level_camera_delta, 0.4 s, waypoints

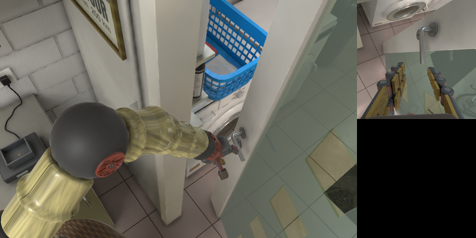R 190 947 465, 42 85 31, 83 -50 25, 45. Camera 2096, 2 84 54, 100 -2 0

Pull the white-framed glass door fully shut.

R545546536504499501500
